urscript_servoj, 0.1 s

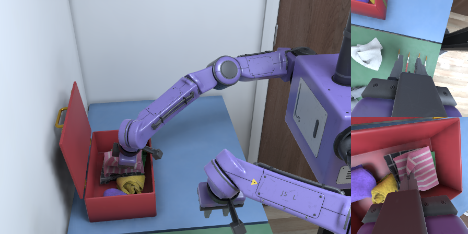R joints 100 -12 42 36 -44 -91 72, 676 -80 67, 24 -41 -88, -8 -91 40, 4. L joints 150 70 37 118 -30 -86 -28, 431 246 189, 1 -38 -93, -100 -3 0, 34. Torso joints 671. Base. Camera 560 856 890, -5 -82 -57, -100 7 -2
servoj([1.7477, -0.2081, 0.7264, 0.6349, -0.7611, -1.5884, 1.2608]) # right
rq_move(243) # right
servoj([2.6132, 1.2171, 0.6457, 2.0576, -0.5170, -1.4982, -0.4889]) # left
rq_move(163) # left
set_torso([0.671])
set_base([0.000, 0.000, 0.0000])

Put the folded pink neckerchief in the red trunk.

servoj([1.7414, -0.2040, 0.7317, 0.6337, -0.7658, -1.5776, 1.2549]) # right
rq_move(249) # right
servoj([2.6127, 1.2162, 0.6458, 2.0570, -0.5164, -1.4980, -0.4892]) # left
set_base([0.000, 0.000, 0.0001])
